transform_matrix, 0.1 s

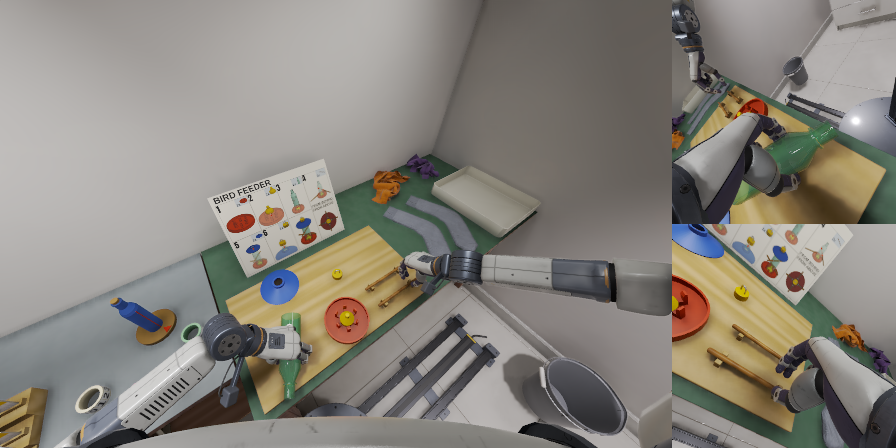R 492 -243 79, 0 0 -100, 84 54 0, 20, tips 15 29 124, 24 64 125, 6 64 125, -10 40 66, -22 39 59. L 277 121 43, 0 0 -100, -13 99 0, 52, tips 15 -14 124, 24 -81 125, 7 -81 125, -9 -40 62, -21 -39 56. Base. Head -1 47. Camera 130 -1 730, 68 -1 -73, -1 -100 0
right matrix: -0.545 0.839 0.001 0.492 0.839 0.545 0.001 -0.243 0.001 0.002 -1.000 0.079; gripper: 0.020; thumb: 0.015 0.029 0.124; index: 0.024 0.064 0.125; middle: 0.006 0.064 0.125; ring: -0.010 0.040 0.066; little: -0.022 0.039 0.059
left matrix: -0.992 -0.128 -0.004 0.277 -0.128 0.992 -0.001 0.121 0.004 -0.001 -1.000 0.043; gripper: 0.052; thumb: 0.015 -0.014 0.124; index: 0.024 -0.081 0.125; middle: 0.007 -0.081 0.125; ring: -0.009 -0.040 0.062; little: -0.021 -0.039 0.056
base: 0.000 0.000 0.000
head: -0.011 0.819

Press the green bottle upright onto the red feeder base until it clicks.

right gripper: 0.019; middle: 0.007 0.064 0.125; ring: -0.010 0.040 0.067; little: -0.021 0.039 0.060
left matrix: -0.992 -0.127 -0.003 0.277 -0.127 0.992 -0.001 0.121 0.004 -0.001 -1.000 0.052; gripper: 0.037; thumb: 0.018 -0.049 0.115; index: 0.022 -0.061 0.122; middle: 0.006 -0.062 0.121; ring: -0.010 -0.040 0.059; little: -0.020 -0.040 0.055
head: -0.009 0.820
